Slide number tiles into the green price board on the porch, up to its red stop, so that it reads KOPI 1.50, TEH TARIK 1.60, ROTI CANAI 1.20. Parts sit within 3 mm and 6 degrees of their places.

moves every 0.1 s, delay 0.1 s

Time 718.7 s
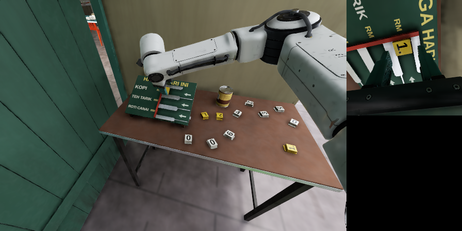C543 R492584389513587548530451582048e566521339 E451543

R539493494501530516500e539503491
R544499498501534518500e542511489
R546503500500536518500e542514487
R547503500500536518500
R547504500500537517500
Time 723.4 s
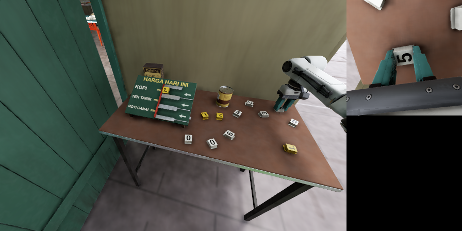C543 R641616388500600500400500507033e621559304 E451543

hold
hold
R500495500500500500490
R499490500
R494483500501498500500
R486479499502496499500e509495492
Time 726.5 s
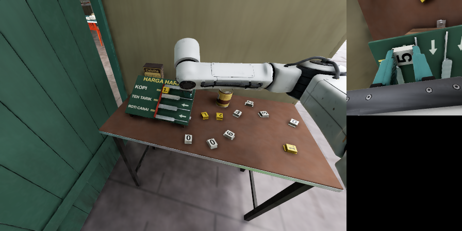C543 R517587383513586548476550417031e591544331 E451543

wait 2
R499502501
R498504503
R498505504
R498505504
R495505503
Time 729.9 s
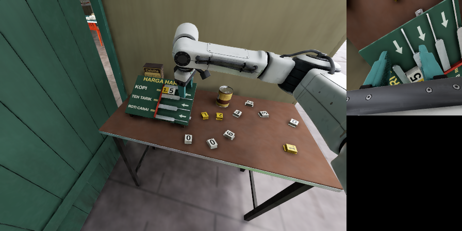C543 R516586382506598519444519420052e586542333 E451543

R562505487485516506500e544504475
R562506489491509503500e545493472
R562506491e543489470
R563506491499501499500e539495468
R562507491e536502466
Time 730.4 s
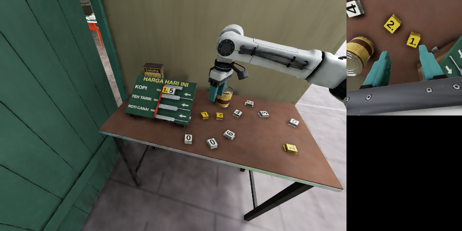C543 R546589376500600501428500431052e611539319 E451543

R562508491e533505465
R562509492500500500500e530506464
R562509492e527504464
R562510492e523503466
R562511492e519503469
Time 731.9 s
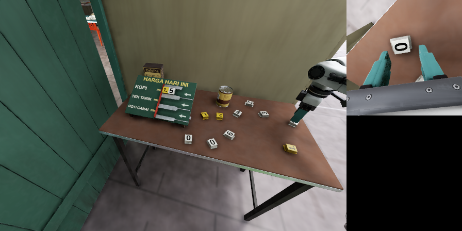C543 R641609363500600500428500431052e639548277 E451543

R502504500
R500502500
hold
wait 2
R499501500
R499504499
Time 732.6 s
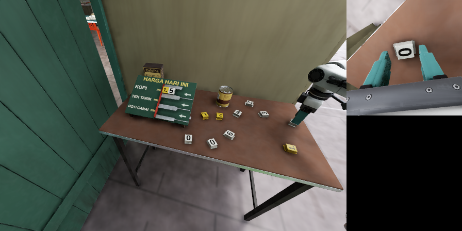C543 R643611363500600500428500431052e639550277 E451543

R499509499
R500511499500500500475
R500510500
R500506500
hold
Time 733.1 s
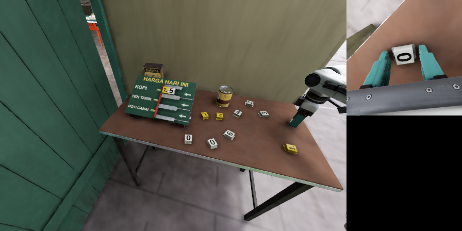C543 R643616362500600500428500431052e638552276 E451543

R500500500
R500500500
hold
R500500500500500500492
hold
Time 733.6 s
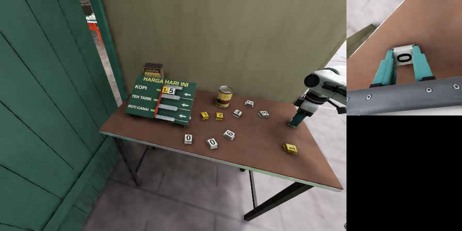C543 R643616362500600500428500431031e638553276 E451543

hold
R500496500500500500490
R499490500
R494483501500499500500
R487479502501498500500
R473477504503497499500
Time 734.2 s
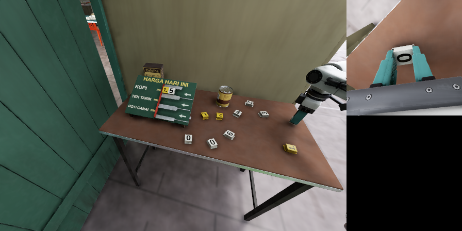C543 R641611363501600501428501430031e638551276 E451543

R461478505504496499500e502492498
R450482507505494499500e500495503
R444486508506493498500e498499506
R441489509507493498500e496503510
R442489508507493498500e495502513
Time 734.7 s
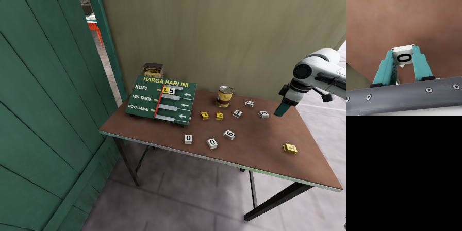C543 R617601366504599510436510424031e639549277 E451543

R442489508506493498500e493501518
R442489508506493497500e490501523
R441489509506493497500e488498527
R441489509506493497500
R442489508506493497500
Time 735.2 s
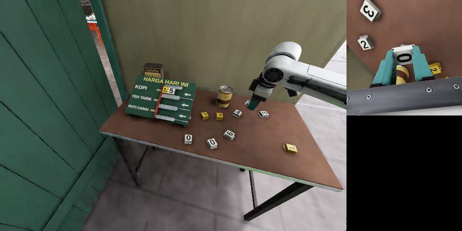C543 R585595371507597522447523418031e634548288 E451543

R443489508507493496500
R442489508507493496500
R442489508506493496500e472492538
R442489508506493496500e467491539
R442488509506493496500e464491538
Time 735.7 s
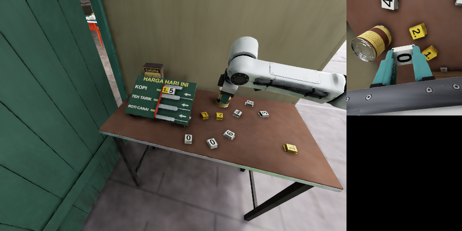C543 R554589375510593535460536416031e622546307 E451543

R442490509506494496500e460491537
R443492509506494496500e456492535
R448494510505494496500e457493530
R456497510505495496500e463495523
R470500508504496497500e473497515
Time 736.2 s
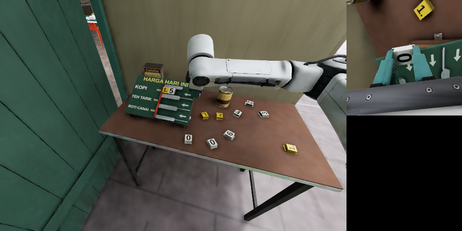C543 R524585381513588545473547416031e600542327 E451543

R483502506
R493503504
R498503502
R500502501
hold
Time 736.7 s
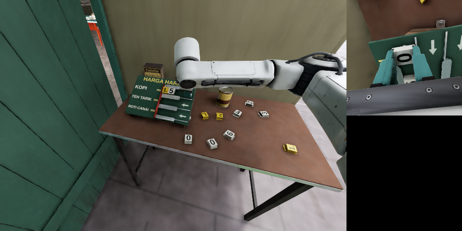C543 R517587383514587548476550417031e591542331 E451543

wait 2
R499501501
R498504502
R498506504
R498505504
R495503503501500500500
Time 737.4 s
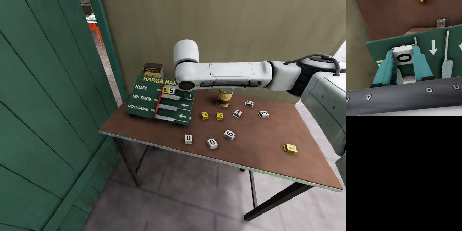C543 R517588384514587548476549416031e591543331 E451543

R492502503
R489502503
R487501503
R481500505
R477499507
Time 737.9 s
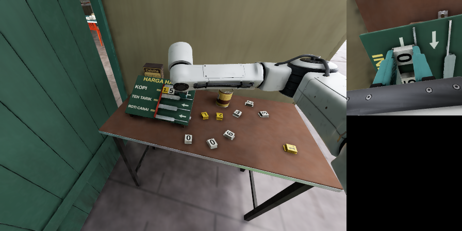C543 R512590386514586548476550417031e586544333 E451543

R481499505e481496507
R490499502500500500517
hold
hold
hold
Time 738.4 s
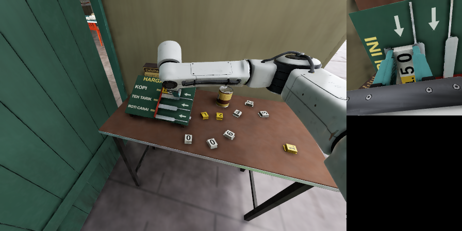C543 R504590388514587548476550417031e578543336 E451543

hold
hold
hold
hold
R499496498
R500491496499499500500
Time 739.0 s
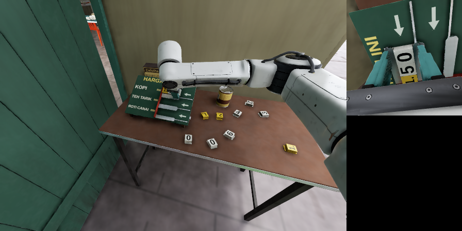C543 R504590388514587548476550417048e578543336 E451543

R504484493497498499500
R511479490494496499505
R525481487488490499500
R539490485482485499500
R550507485477481499500e545497480
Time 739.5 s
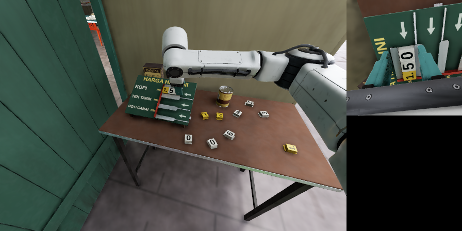C543 R509582384511591540484542411048e584538334 E451543

R553524485476479500500e542507478
R549538487478481502500e535519478
R539545489482484503500e524524482
R525543494489489502500e513521488
R513537497495494501500
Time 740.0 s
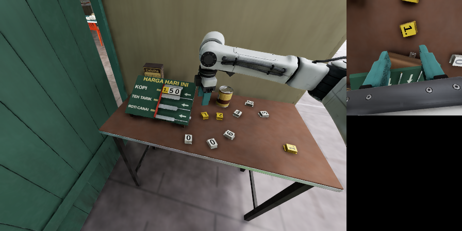C543 R535596376501600505517504401053e604544324 E451543

R505529498
R502521499
R500513500
R500508501
R499504500
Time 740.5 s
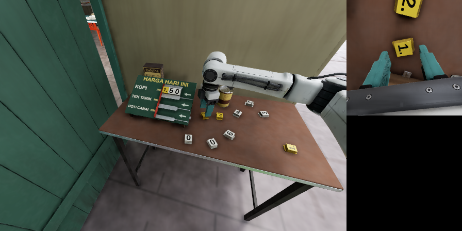C543 R538610376500600500522500402053e605552321 E451543

hold
hold
hold
R500501500
R500504500
R500509500
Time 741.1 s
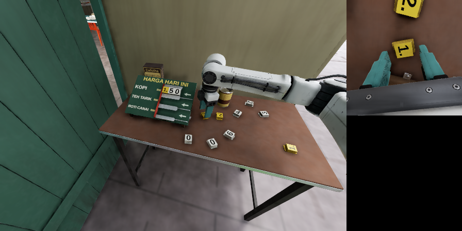C543 R538612376500600500522500402053e605552321 E451543

R500511500499500500474
R500509500
R500506500
hold
hold
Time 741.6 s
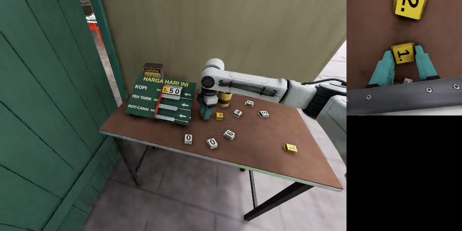C543 R538616376500600499522499402035e604555321 E451543

hold
R500500500501500500493
R500500500500500500493
R500500500500500500504
hold
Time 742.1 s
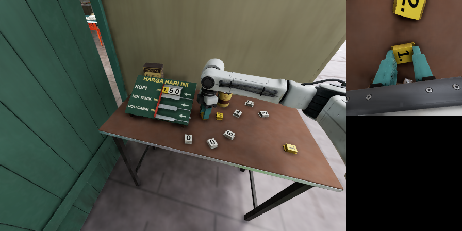C543 R538616376500600500522500402031e604555321 E451543

hold
R500494500500500500490
R500487500
R501479500e503486502
R500473499500499500500e503482503
R499467500501496500500
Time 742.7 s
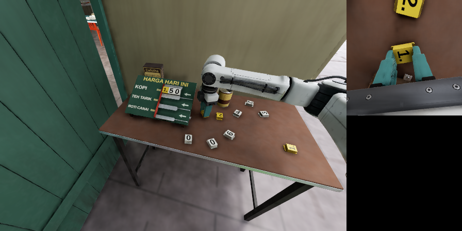C543 R538613376500600500522500402031e605552321 E451543

R497466499501492500500
R495468498503483499500
R492472498505474497500
R489480497505467496500e498481504
R488488497506463495500
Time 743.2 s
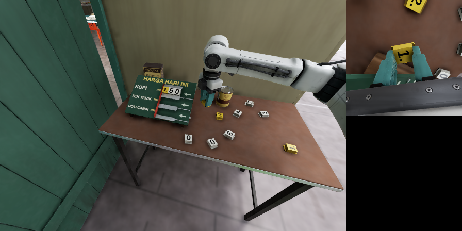C543 R536594375501600505545504411031e605542323 E451543

R488493497506461494500
R487495497506461493500
R487495497505462492500e494487505
R487496496505462491500e495486504
R487496497505462490500e493487505
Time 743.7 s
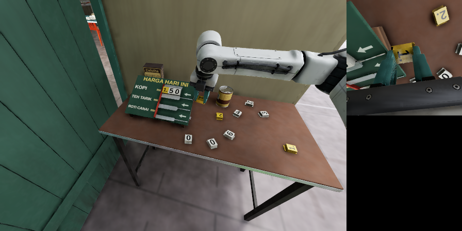C543 R529590373506598518593502463031e603535325 E451543

R488497496505462489500e494488505
R487499496504462488500e492486505
R487499497504463487500
R488499497504464485500
R488500496504464484500
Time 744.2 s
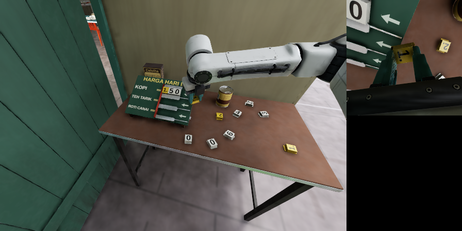C543 R522589372509594532593481532031e599528328 E451543

R488501497503464484500
R488503498503465483500
R489505499502468483500
R491506501502473485500
R494507502501481490500
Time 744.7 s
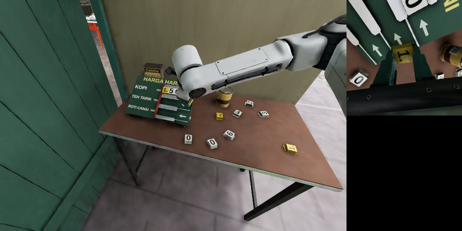C543 R516590370513589544545455577031e591521331 E451543

R497507502501489494500
R499505502500495497500
R500503502
hold
hold
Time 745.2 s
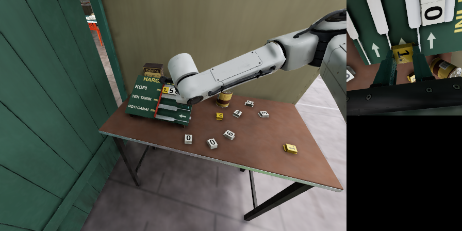C543 R514594372513587548523450583031e588520333 E451543

hold
R500502501
R499504503
R498506504
R498506504
R496504503
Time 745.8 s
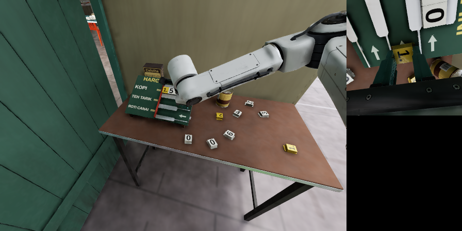C543 R513595373513587548524450583031e587521333 E451543

R492502502
R489501503
R487501504
R484500504
R481500505
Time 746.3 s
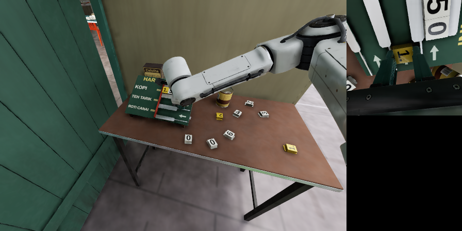C543 R510597374513587548524450583031e583523335 E451543

R477500506
R473500508
R470500508
R471500508
R477500506
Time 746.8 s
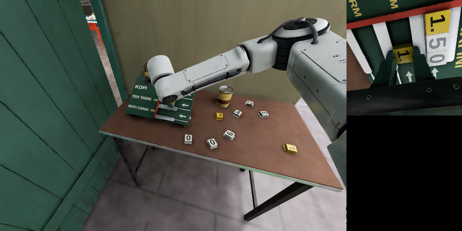C543 R496597378513587548524450583031e570525338 E451543

R483499505
R489499503
R493500502501500500517
R497500501
hold
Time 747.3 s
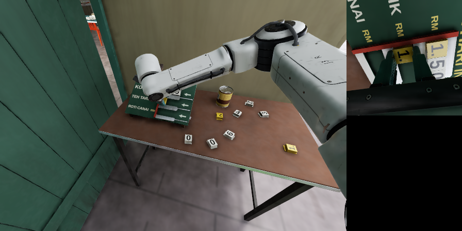C543 R487597381513587548524450583031e562526340 E451543

hold
hold
hold
hold
hold
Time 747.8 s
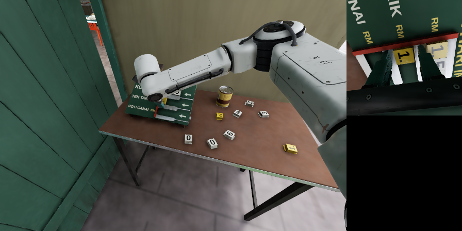C543 R487597381513586548524450583048e562526340 E451543

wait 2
R500496498
R500492495
R503489492499503502500e504492499
R509490488499508505504e512492498
R521493484498515509500
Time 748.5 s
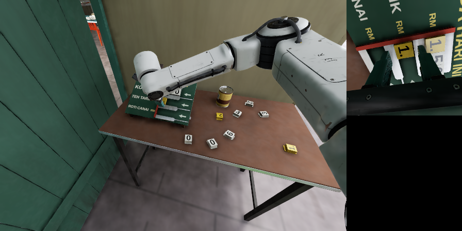C543 R487594379513587548526450583048e563524340 E451543

R533499481496523513500
R542505480495530516500
R547509479495534517500
R549510479494536516500
R549510479494536515500
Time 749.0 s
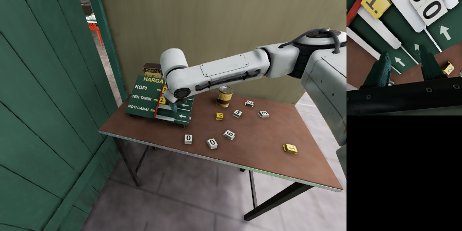C543 R505595369510592537570467563052e584529335 E451543

R549511479494537513500
R550511479493537512500e548517469
R550510479492537511500
R550510479492538510500
R549512479492538508500
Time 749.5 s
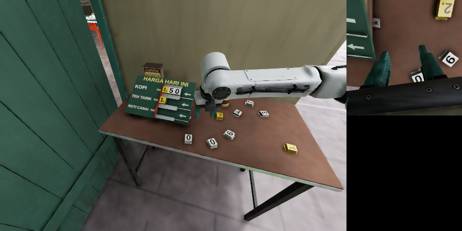C543 R535601356505598518600496497052e611540319 E451543

R548513480492537506500
R544514481492535505500
R538515484492530504500
R527513488494521502500
R516510493497512500500
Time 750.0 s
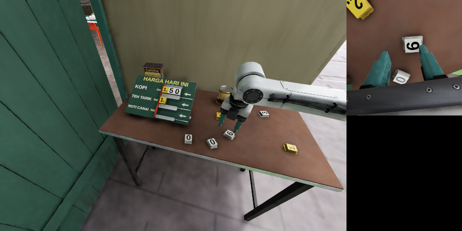C543 R558608346500600502579501438052e628549298 E451543

R507507497499505500500
R502505500
hold
hold
hold
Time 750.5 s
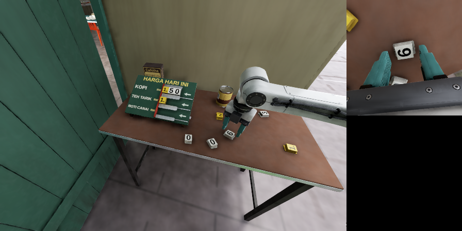C543 R561611345500600500574500433052e630552294 E451543

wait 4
R499501500
R499504500
R500509500
R500511500500500500475
R500510499
R500506500
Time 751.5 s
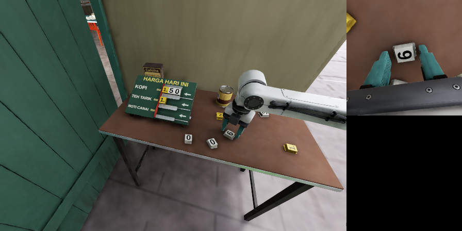C543 R561614345500600500574500433052e630554293 E451543

R500502500
hold
hold
R500500500
R500500500500500500492
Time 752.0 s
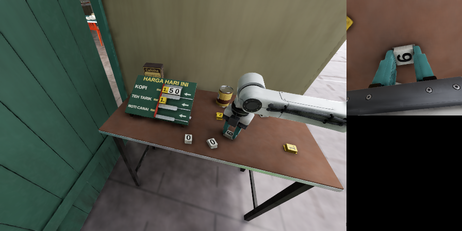C543 R561616345500600500574500433032e630555293 E451543

hold
hold
R500496500500500500490
R499490500500501500500
R495483502501504499500
R488477506503508499500
